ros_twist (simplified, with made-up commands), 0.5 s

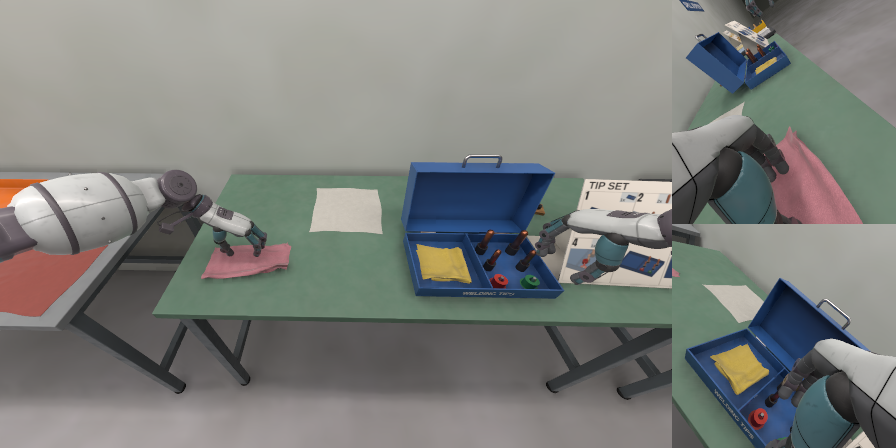R 531 -482 214, 0 0 -100, 95 30 0, 55, tips 21 20 153, 30 95 155, 6 96 154. L 699 283 52, 1 0 -100, -8 100 0, 59, tips 21 -18 154, 30 -97 155, 6 -98 155. Base. Head 0 44. Camera 198 -1 647, 72 0 -69, 0 -100 0

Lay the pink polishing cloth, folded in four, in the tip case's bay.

right_twist: {linear: {x: 0.000, y: -0.002, z: -0.001}, angular: {x: 0.00, y: 0.00, z: 0.00}}
right_gripper: {position: 0.055}
right_thumb: {thumb_x: 0.000, thumb_y: 0.000, thumb_z: 0.000}
right_index: {index_x: 0.000, index_y: 0.000, index_z: 0.000}
right_middle: {middle_x: 0.000, middle_y: 0.000, middle_z: 0.000}
left_twist: {linear: {x: -0.001, y: -0.001, z: -0.010}, angular: {x: 0.00, y: 0.00, z: 0.00}}
left_gripper: {position: 0.059}
left_thumb: {thumb_x: 0.000, thumb_y: 0.000, thumb_z: 0.000}
left_index: {index_x: 0.000, index_y: 0.000, index_z: 0.000}
left_middle: {middle_x: 0.000, middle_y: 0.000, middle_z: 0.000}
cmd_vel: {linear: {x: 0.000, y: 0.000}, angular: {z: 0.000}}
head: {pan: 0.00, tilt: 0.00}
